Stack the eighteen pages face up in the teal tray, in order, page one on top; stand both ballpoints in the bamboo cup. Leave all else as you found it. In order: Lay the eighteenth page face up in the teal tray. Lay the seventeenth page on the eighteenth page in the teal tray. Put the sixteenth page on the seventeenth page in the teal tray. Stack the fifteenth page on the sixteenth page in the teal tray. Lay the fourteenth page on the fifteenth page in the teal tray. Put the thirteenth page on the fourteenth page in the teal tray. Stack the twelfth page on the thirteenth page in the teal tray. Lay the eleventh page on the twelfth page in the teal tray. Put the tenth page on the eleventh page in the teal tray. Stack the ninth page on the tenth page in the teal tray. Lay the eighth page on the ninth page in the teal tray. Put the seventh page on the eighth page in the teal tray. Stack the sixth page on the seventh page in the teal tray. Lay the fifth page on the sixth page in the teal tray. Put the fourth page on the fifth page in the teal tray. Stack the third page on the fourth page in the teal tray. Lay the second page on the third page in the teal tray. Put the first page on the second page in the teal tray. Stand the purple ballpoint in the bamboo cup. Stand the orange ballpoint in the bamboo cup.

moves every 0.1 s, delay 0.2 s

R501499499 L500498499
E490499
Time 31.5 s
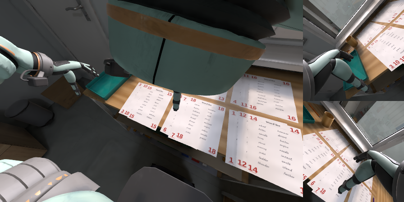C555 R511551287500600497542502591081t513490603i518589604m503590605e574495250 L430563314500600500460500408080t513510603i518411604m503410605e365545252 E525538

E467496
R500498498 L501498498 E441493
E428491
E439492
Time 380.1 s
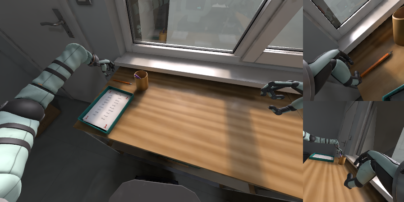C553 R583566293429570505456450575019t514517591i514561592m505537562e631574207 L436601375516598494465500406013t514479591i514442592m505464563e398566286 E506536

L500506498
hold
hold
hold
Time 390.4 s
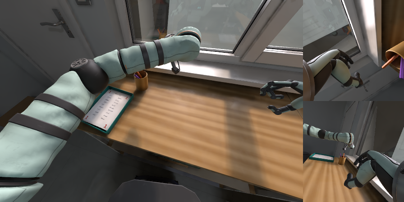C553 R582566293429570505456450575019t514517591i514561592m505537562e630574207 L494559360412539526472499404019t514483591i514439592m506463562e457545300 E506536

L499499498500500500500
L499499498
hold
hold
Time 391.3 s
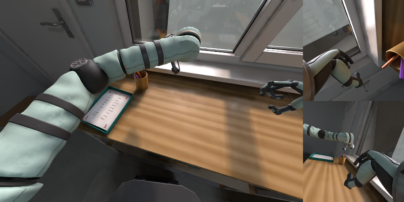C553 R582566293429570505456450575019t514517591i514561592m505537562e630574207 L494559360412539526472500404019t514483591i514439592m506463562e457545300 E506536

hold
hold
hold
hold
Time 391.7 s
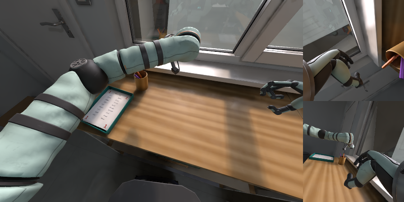C553 R582566293429570505456450575019t514517591i514561592m505537562e630574207 L494559360412539526472500404019t514483591i514439592m506463562e457545300 E506536

hold
hold
hold
hold
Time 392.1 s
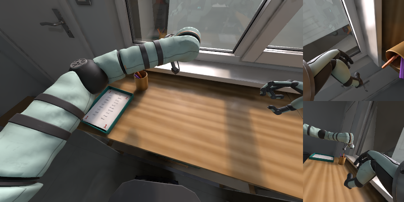C553 R582566293429570505456450575019t514517591i514561592m505537562e630574207 L494559360412539526472500404019t514483591i514439592m506463562e457545300 E506536

done
